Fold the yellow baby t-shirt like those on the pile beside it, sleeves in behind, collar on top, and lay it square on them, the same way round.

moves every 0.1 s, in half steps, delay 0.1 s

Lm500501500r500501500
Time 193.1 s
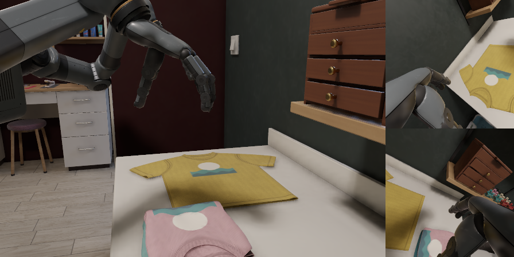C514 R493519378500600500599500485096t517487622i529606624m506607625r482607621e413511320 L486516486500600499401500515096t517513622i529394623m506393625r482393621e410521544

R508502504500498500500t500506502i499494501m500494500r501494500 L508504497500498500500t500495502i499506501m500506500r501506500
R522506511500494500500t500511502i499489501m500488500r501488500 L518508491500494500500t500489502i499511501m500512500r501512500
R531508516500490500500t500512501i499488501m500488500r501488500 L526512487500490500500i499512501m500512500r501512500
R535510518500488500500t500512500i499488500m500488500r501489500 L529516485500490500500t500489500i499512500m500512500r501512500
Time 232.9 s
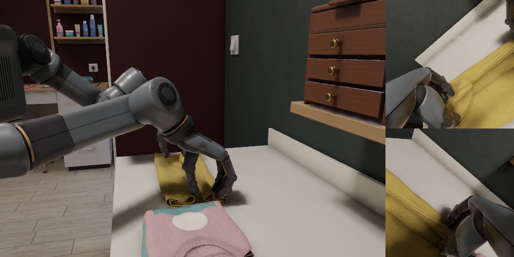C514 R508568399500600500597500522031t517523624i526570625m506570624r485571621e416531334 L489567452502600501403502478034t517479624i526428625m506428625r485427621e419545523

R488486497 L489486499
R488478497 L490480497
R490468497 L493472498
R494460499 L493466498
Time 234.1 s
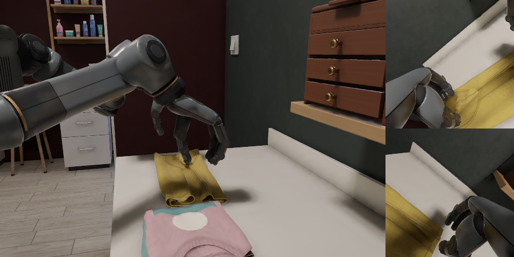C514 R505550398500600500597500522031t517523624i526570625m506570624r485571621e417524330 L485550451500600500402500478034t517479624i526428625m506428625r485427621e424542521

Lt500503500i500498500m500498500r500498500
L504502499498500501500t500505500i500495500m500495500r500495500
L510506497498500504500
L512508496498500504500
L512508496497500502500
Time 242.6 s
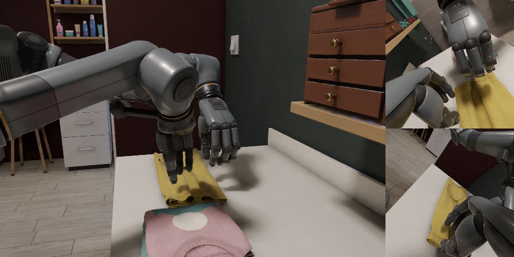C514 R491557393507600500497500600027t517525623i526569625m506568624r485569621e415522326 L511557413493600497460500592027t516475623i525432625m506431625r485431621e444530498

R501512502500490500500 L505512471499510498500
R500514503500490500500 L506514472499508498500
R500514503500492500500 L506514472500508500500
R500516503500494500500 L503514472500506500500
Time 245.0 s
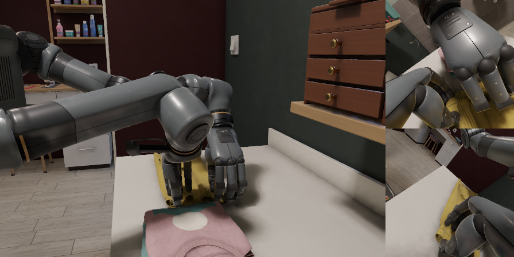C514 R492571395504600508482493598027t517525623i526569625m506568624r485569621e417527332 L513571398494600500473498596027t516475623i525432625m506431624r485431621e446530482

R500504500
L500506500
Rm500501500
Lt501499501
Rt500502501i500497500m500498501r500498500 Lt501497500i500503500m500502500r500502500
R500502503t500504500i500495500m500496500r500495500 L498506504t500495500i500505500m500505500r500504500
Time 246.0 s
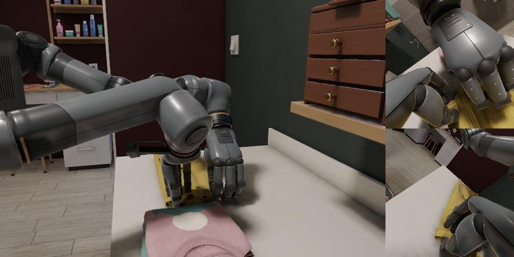C514 R492572397504600508483493598015t517530624i525562625m506561625r486562621e417528332 L513572399494600500473498596015t516470624i525439625m506438624r486437621e446530483

R499504506t500505500i499494500m500495500r500495500 L499508506t500495500i499506500m500505500r500504500
Rt500505500i499493500m500495500r500495500 L499506506t500495500i499506500m500505500r500504500
R501504502t500505500i499493499m500495500r500495500 L499508506t500494499i499507499m500505500r500504500
Rt500506500i499492499m500494500r500495500 L500508503t500494500i499508499m500505500r500504500
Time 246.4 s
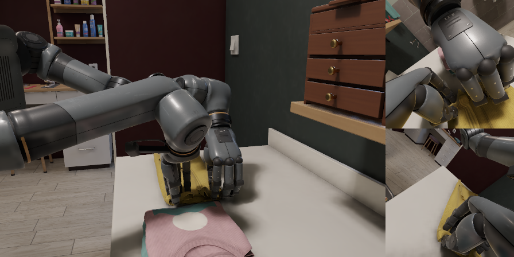C514 R491572398504600508482493598007t516533624i524557626m506557625r487557621e417528333 L513572400494600500473498596006t517466624i524444626m506443625r486441621e446531484

Rt500507499i499492498m500494499r500495500 Lt500494500i499508499m500505500r500505500
Rt501508499i500496499m500493499r500495500 Lt500499500i500503499m500506500r500505500
Rt501505499i500496499m500497499r500495500 Lm500507499r500505500
Rt503520493i499487495m500494497 Lt501487496i499508497m500504497r501507500
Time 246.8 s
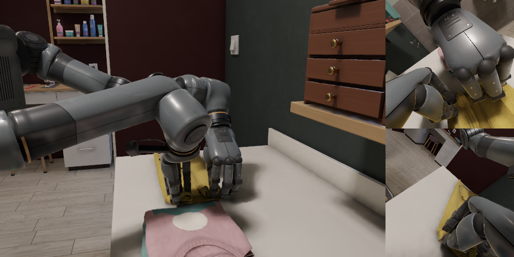C514 R491572398504600508482493598002t516534625i524554626m506553626r487551621e418528333 L513571400494600500473499596002t516466625i524448625m506447626r487447621e446531485

Rt505535484i498477490m500489494 Lt504470488i499516493m500507495
Rt507545475i498471485m500486492 Lt506456479i498523489m500511493
Lt507453475i498525487m500513493
hold
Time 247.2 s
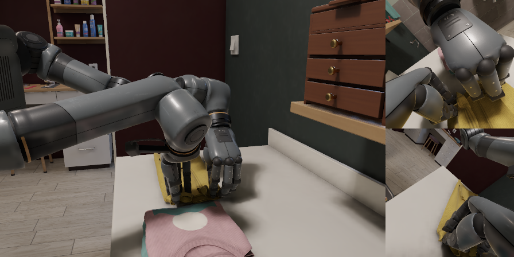C514 R491572398504600508482493598000t515537624i524553626m506553625r487549621e418528333 L512571400494600500473499596000t516465625i524449625m506447625r487453621e446531485

Li498526486
Li498527486m500514492
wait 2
R501502502 L501504502
R500496503 L501498504
R499488506 L501490507
R498482507 L499484508
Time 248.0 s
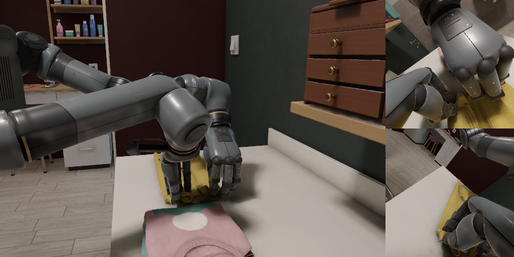C514 R491571398504600508483493598000t515537624i524553626m506553625r487548621e418528333 L513571401494600500473498596000t516464624i524448625m506447625r487453621e446531485

R495478509 L497478510t508455475e504488515
R496478511m500485492 L496476511
R497476512 L497472512
R497474515 L497472515
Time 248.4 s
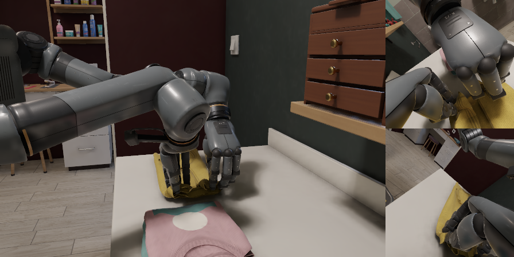C514 R491567400504600508483493598000t512540623i524551625m506554626r487548621e418526332 L512567403494600500473498596000t515463624i524448625m506447625r487453621e446529488

R496470521 L497470518
R496468524 L496470524
R494468525 L494468525
R494470528 L494470528
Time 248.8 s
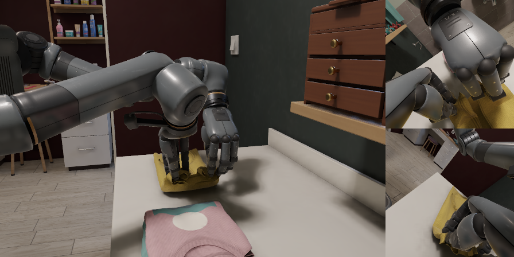C514 R490561404504600508483493598000t512540623i524550625m506554626r487548621e420525333 L511561407494600500472499596000t515463624i524448625m506447625r487453621e446528492

R495472529 L494470528
R494474531 L494474531
R492476529 L492476529
R494478528 L494478528
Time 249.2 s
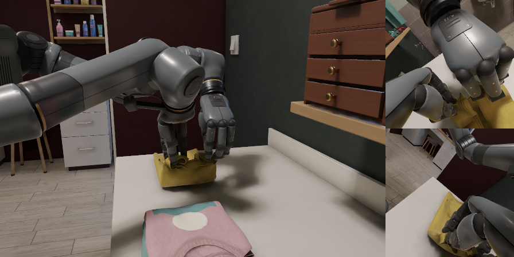C514 R489554411504600508483493598000t512540623i524550625m506554626r487548621e422523335 L510554413494600500473499596000t515463624i524448625m506447625r487453621e445527498

R494482525 L494482525
R493484523 L496484524
R495486522 L495486522
R496488521 L495488519
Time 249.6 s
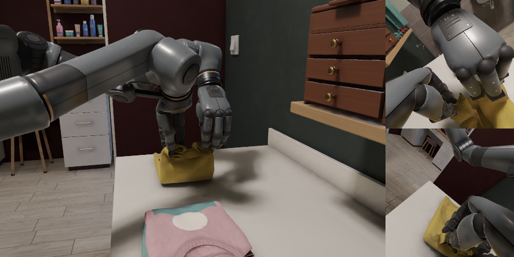C514 R487550416504600508483493598000t512540623i524550625m506554626r487548621e423522337 L509550419494600500472499596000t515463624i524448625m506447625r487453621e444526502

R497490518 L497490518
R497492515 L497492515
R497496510 L497496510
R498498504 L498498504
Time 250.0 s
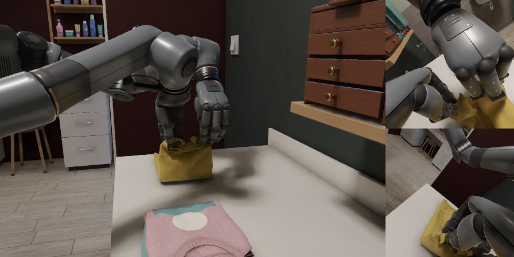C514 R487548420504600508483493598000t512540623i524550625m506554626r487548621e425521339 L508548423494600500472499596000t515463624i524448625m506447625r487453621e443525505

hold
hold
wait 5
R498496507 L499496508
R497492512e505492503 L498492514
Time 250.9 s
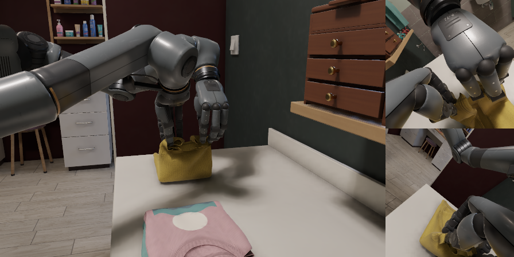C514 R487548421504600508483493598000t512540623i524550625m506554626r487548621e425521339 L508548423493600500472498596000t515463624i524448625m506447625r487453621e443525506

R497490518e507490505 L497490518
R497490518 L495490519
R495492519 L495490519
R495492522 L496492521
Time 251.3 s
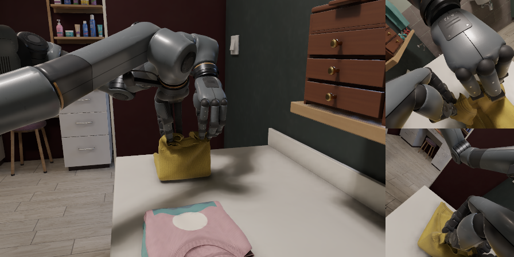C514 R486546424504600508483493598000t512540623i524550625m506554626r487548621e426519340 L507546427494600500472499596000t515463624i524448625m506447625r487453621e442525508

R494492525 L496492524
R494492528 L493492526
R494496531 L492496529
R494500531 L492500532502502499500
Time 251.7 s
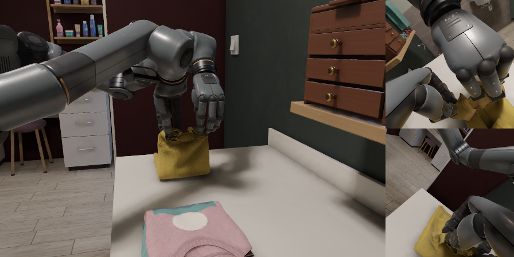C514 R485544430504600508483493598000t512540623i524550625m506554626r487548621e428519343 L506544432493600500472499596000t515463624i524448625m506447625r487453621e441525512

R493504533 L492504535
R492508537 L493508536
R490514539 L492514537
R492518537 L491518540
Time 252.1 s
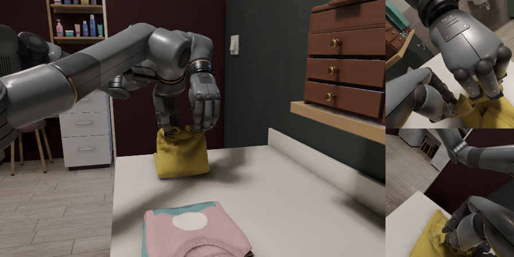C514 R483545438504600508483493598000t512540623i524550625m506554626r487548621e430520349 L504545441494600500473498596000t515463624i524448625m506447625r487453621e436526519

R493518536 L492520537
R493518536 L493520536
R492522535 L492522532
R492524529 L494522531
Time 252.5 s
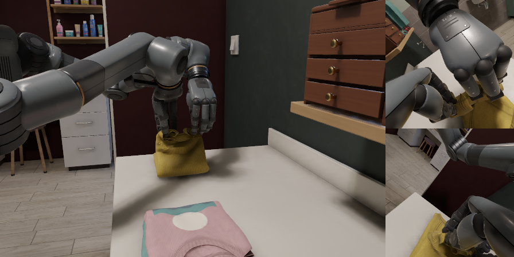C514 R482549446504600508483493598000t512540623i524550625m506554626r487548621e430521352 L503549448494600500473499596000t515463624i524448625m506447625r487453621e433527523

R494524528 L494524528
R494524525 L494524525
R493524523 L495522522
R495520519 L495522519
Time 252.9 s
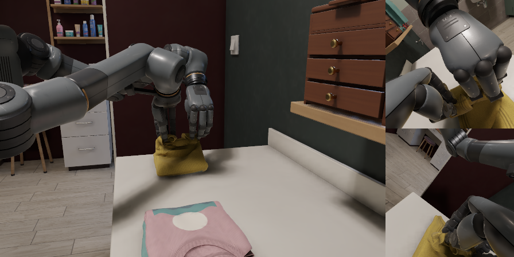C514 R480555452504600508483493598000t512540623i524550625m506554626r487548621e431523356 L502554454494600500473499596000t515463624i524448625m506447625r487453621e429529527

R495518517 L497520518
R496518514 L497518515
R497518512 L496516514
R497516512 L497514512
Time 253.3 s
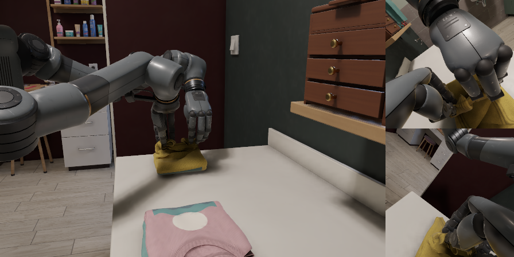C514 R479559456504600508483493598000t512540623i524550625m506554626r487548621e431525359 L501559458494600500473499596000t514463624i524449625m506447625r487453621e426530529

R496514511e502498506 L497514510
R496512508 L497514510
R500508503i498475487
hold
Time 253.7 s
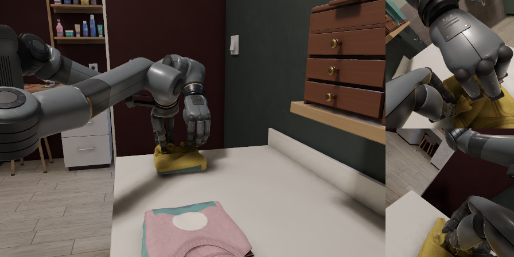C514 R479562458504600508483493598000t512540623i524550625m506554626r487548621e431525360 L500562461494600500473499596000t514462624i524449625m506447625r487453621e424531530

R500500500
hold
hold
hold
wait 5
